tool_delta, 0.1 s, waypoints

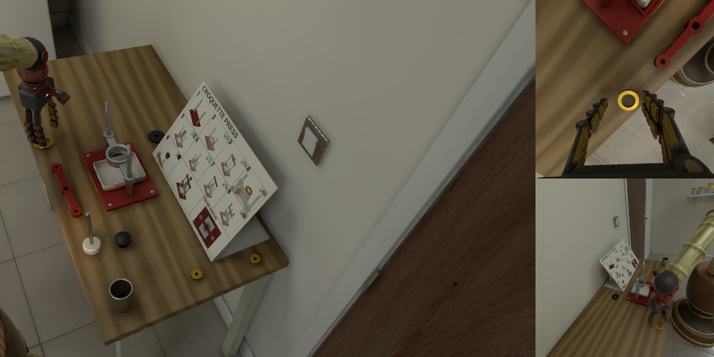R -440 1111 1009, 0 100 0, -26 0 -96, 70. Base. Camera 1944, 16 75 64, 98 -20 0

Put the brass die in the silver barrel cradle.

R493506508500500500500 B500500500
